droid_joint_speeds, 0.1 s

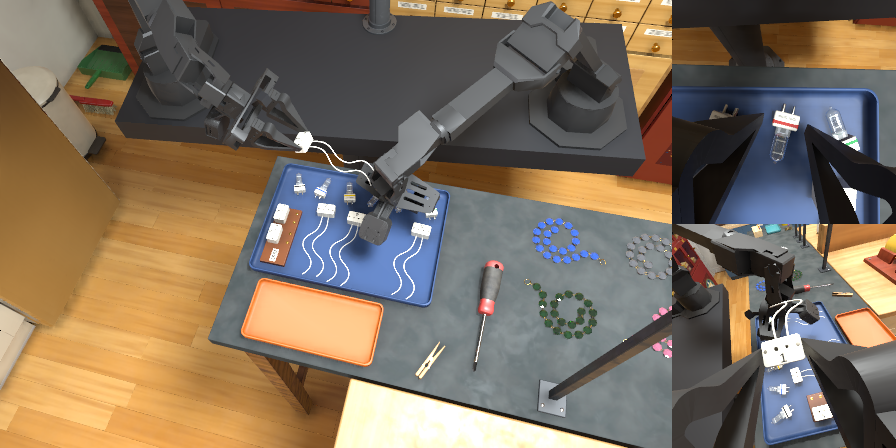R joints 39 3 98 48 43 111, 379 -78 1080, 17 79 -59, 99 -16 7, 34. L joints 47 41 64 10 94 25, 354 106 882, -34 12 -93, 35 94 -1, 40. Camera 893 110 1746, -47 -13 -87, -14 99 -7

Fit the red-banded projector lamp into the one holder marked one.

[0.00, 0.00, 0.00, 0.00, 0.00, 0.00, 0.63, 0.00, 0.00, 0.00, 0.00, 0.00, 0.00, 0.81]
